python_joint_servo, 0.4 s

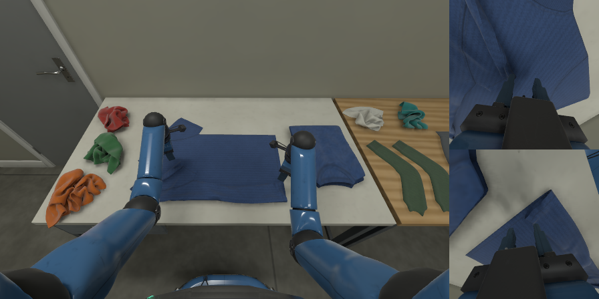R joints 5 17 96 3 -110 116, 539 -250 901, 5 4 -100, -86 50 -2, 40. L joints 4 32 72 1 -97 106, 648 246 902, 12 -1 -99, 94 33 11, 40. Torso joints 705. Base. Head 0 52. Camera 106 0 1624, 62 0 -79, 0 -100 0
right.servo_j([0.095, 0.303, 1.668, 0.047, -1.927, 2.020])
right.gripper.move(0.040)
left.servo_j([0.062, 0.561, 1.256, 0.021, -1.695, 1.850])
left.gripper.move(0.040)
torso.move(0.705)
base.move(0.000, 0.000, 0.000)
head.move(-0.002, 0.907)

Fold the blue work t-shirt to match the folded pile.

right.servo_j([0.076, 0.320, 1.648, 0.005, -1.917, 1.864])
left.servo_j([0.059, 0.582, 1.220, 0.013, -1.667, 1.677])
